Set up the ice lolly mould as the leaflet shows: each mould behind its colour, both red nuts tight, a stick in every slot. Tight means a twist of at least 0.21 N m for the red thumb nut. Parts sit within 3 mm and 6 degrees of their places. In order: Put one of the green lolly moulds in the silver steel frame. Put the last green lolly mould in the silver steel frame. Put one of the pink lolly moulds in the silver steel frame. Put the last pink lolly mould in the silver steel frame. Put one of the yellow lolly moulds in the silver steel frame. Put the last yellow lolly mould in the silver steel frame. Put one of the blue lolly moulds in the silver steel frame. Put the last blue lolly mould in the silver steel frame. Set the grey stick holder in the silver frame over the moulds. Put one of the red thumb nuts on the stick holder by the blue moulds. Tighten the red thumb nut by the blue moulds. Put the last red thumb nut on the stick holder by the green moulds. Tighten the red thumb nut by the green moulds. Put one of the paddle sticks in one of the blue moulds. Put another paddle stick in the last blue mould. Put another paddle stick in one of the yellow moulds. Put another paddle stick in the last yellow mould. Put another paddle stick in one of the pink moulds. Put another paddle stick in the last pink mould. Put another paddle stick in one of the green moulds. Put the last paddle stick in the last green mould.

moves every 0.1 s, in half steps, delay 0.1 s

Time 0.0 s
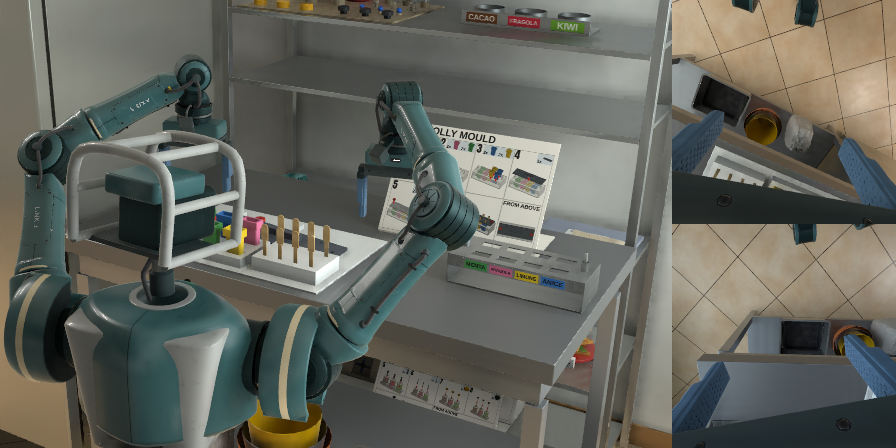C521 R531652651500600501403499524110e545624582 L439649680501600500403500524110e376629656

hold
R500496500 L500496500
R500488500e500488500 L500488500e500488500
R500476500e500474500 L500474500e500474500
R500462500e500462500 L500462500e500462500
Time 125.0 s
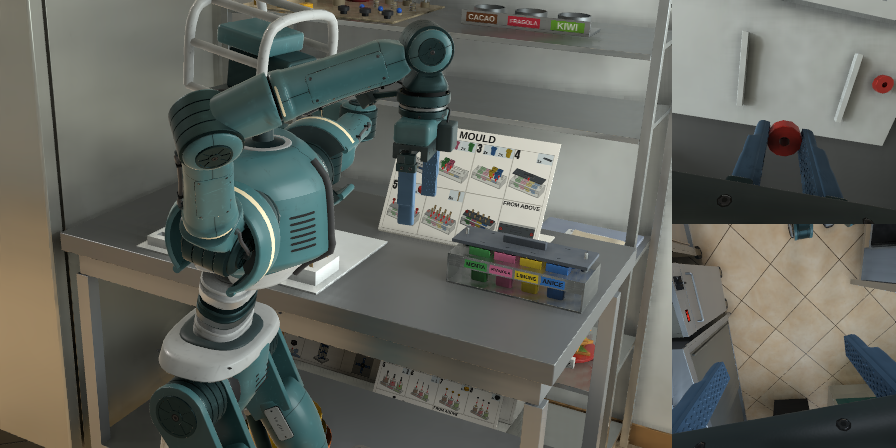C521 R532610554501600500532499595110e462583547 L467691831499600501417498556028e522642778

L601500444498518499500e602516451
L600502446498518499500e596522444
L600502446498520499500
L601502444498520499500
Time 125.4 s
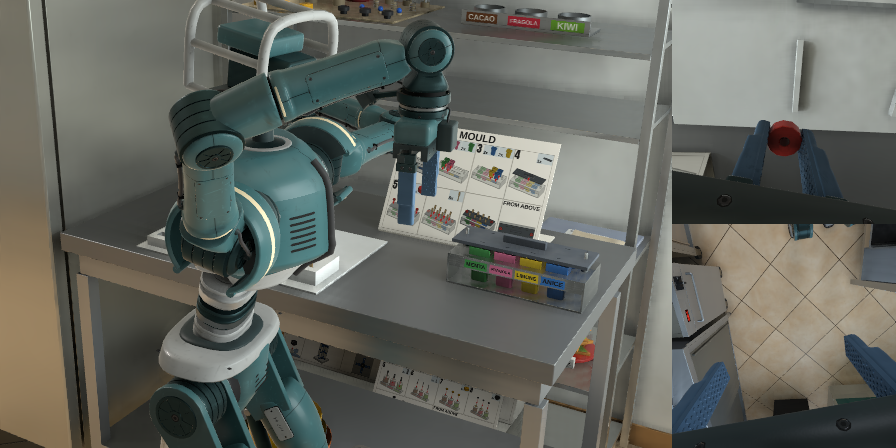C521 R532610554501600500532499595110e463583547 L486691821499600501424498565028e538645770

L601502444498518499500
L601500444498518499500
L598500445498518499500
L598500445500518500500e563492413
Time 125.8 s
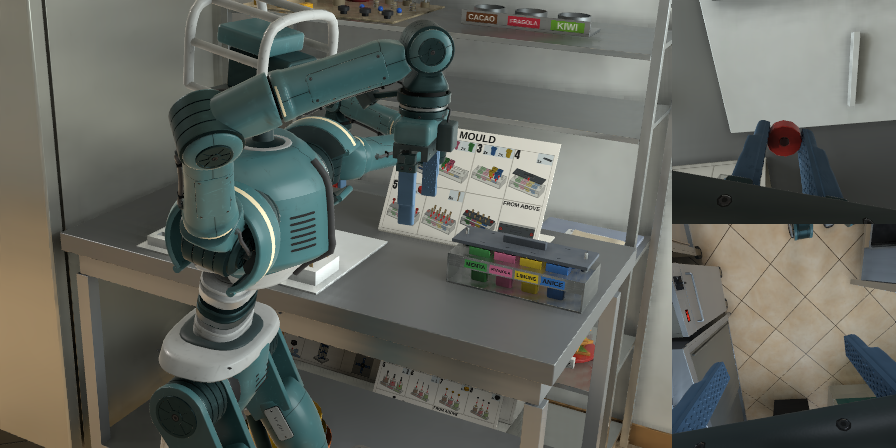C521 R532610554501600500532499595110e462583547 L507691809499600501434499575028e554647755

L600500446500518500500e555486411
L600500446498518499500
L600500446498518499500
L598500445500518500500
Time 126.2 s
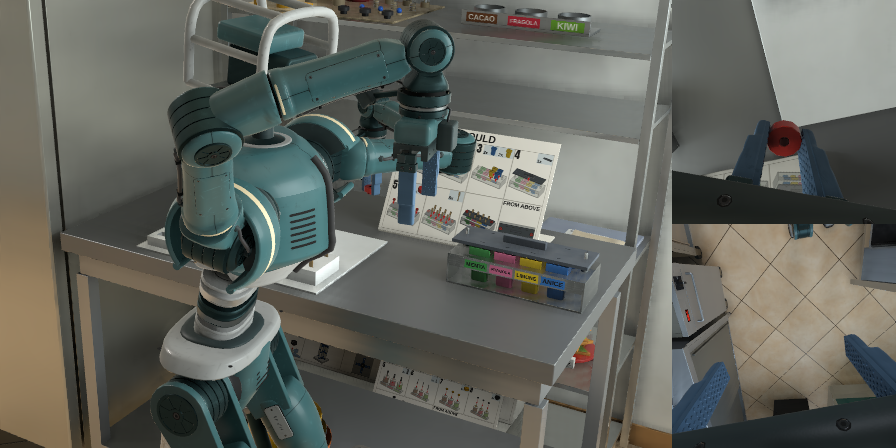C521 R532610554501600500532499595110e462582546 L528692797499600501444499583028e566646736

L600498446500518500500
L600500446498518499500
L600500446498518499500e512506419
L598500445500518500500
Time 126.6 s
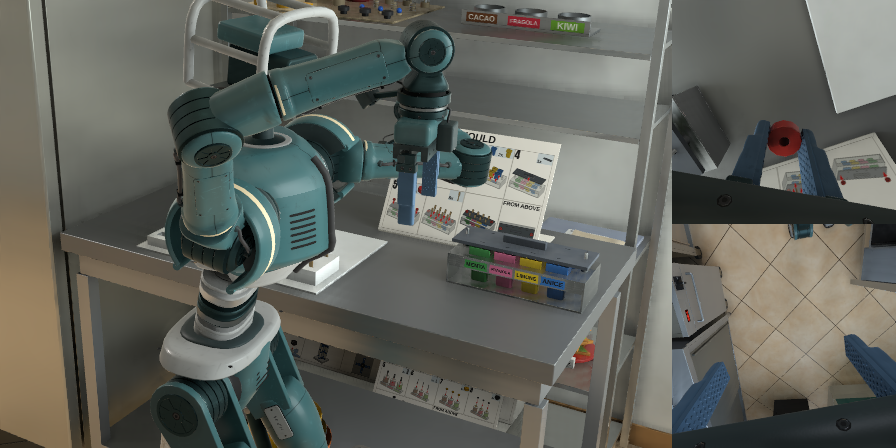C521 R532610554501600500532499595110e462582546 L549692786499600500455499589028e572646717

L598498445500518500500
L599498447498518499500
L599500447498518499500
L599500447500518500500
